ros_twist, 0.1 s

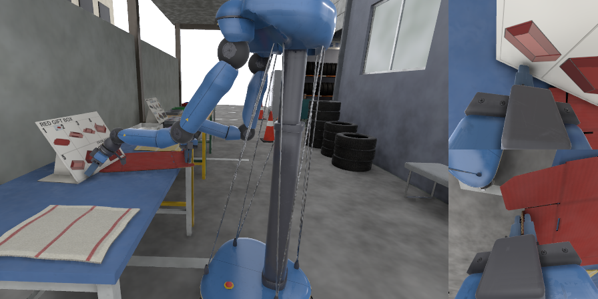R 427 -75 815, 4 3 -100, 76 65 5, 8. L 722 320 828, 55 33 -77, 51 -86 0, 0. Base. Camera -207 1075 1232, 33 -91 -26, -94 -35 3

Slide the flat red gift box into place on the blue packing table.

right_twist: {linear: {x: 0.000, y: 0.000, z: 0.000}, angular: {x: 0.00, y: 0.00, z: 0.00}}
right_gripper: {position: 0.005}
left_twist: {linear: {x: 0.000, y: 0.000, z: 0.000}, angular: {x: 0.00, y: 0.00, z: 0.00}}
left_gripper: {position: 0.000}
cmd_vel: {linear: {x: 0.000, y: 0.000}, angular: {z: 0.00}}
